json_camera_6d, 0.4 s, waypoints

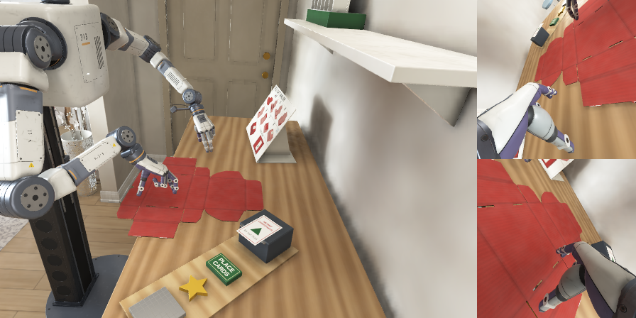R -284 112 1058, -4 95 31, 94 -7 34, 96, tips 15 -12 123, 24 106 124, 7 106 125, -10 40 66, -21 39 60. L -158 -67 1401, 10 85 52, -45 -43 79, 96, tips 15 12 123, 24 -105 124, 6 -106 125, -10 -40 66, -21 -39 60. Camera 1485, 6 -88 -46
{"right": {"position": [-0.284, 0.112, 1.058], "rotation": [-0.341, -0.303, 0.890, 0.939, -0.065, 0.338], "gripper": 0.096, "thumb": [0.015, -0.012, 0.123], "index": [0.024, 0.106, 0.124], "middle": [0.007, 0.106, 0.125], "ring": [-0.010, 0.040, 0.066], "little": [-0.021, 0.039, 0.060]}, "left": {"position": [-0.158, -0.067, 1.401], "rotation": [-0.889, 0.307, -0.340, -0.448, -0.425, 0.786], "gripper": 0.096, "thumb": [0.015, 0.012, 0.123], "index": [0.024, -0.105, 0.124], "middle": [0.006, -0.106, 0.125], "ring": [-0.010, -0.040, 0.066], "little": [-0.021, -0.039, 0.060]}}

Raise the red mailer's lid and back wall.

{"right": {"position": [-0.313, 0.069, 1.145], "rotation": [-0.274, -0.410, 0.870, 0.960, -0.065, 0.272], "gripper": 0.096, "thumb": [0.015, -0.012, 0.123], "index": [0.024, 0.106, 0.124], "middle": [0.007, 0.106, 0.125], "ring": [-0.010, 0.040, 0.066], "little": [-0.021, 0.039, 0.060]}, "left": {"position": [-0.132, -0.067, 1.407], "rotation": [-0.937, 0.159, -0.311, -0.346, -0.307, 0.887], "gripper": 0.096, "thumb": [0.015, 0.012, 0.123], "index": [0.024, -0.106, 0.124], "middle": [0.006, -0.106, 0.125], "ring": [-0.010, -0.040, 0.066], "little": [-0.021, -0.039, 0.060]}}
